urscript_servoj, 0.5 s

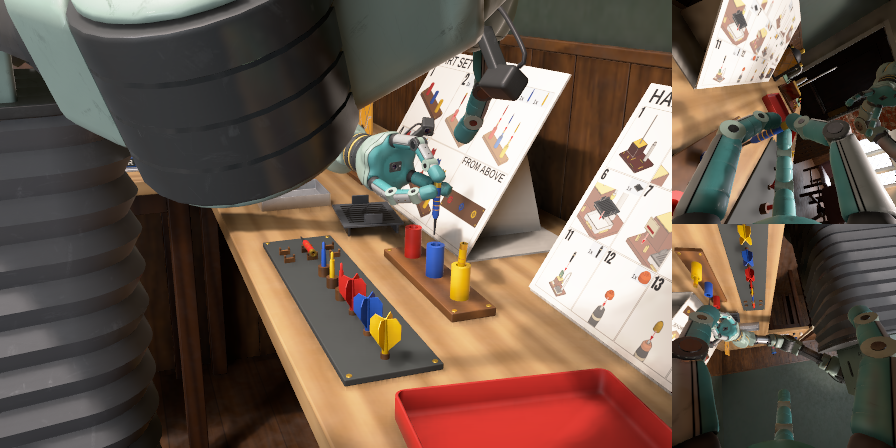R joints 56 72 -34 102 -91 120 29, 380 -317 1088, -13 72 -68, -80 33 50, 142, tips 0 -82 147, 71 41 147, -71 41 147. L joints 48 14 -54 61 -63 57 -106, 585 -101 919, 10 -99 -5, 0 -5 100, 7, tips 0 11 146, 11 -6 146, -11 -6 146. Torso joints 367. Base. Camera 82 -823 1164, 42 85 -32, 89 -45 -1
servoj([0.9727, 1.2579, -0.5924, 1.7771, -1.5930, 2.1004, 0.5020]) # right
rq_move(0) # right
set_thumb([0.000, -0.082, 0.147]) # right
set_index([0.071, 0.041, 0.147]) # right
set_middle([-0.071, 0.041, 0.147]) # right
servoj([0.8428, 0.2373, -0.9442, 1.0714, -1.0979, 1.0009, -1.8521]) # left
rq_move(242) # left
set_thumb([0.000, 0.011, 0.146]) # left
set_index([0.011, -0.006, 0.146]) # left
set_middle([-0.011, -0.006, 0.146]) # left
set_torso([0.367])
set_base([0.000, 0.000, 0.0000])

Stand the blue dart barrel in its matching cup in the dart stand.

servoj([0.8132, 0.1830, -0.9235, 0.9349, -1.0771, 1.0805, -2.0103]) # left
rq_move(255) # left
set_thumb([0.000, 0.009, 0.145]) # left
set_index([0.004, -0.004, 0.143]) # left
set_middle([-0.004, -0.004, 0.143]) # left
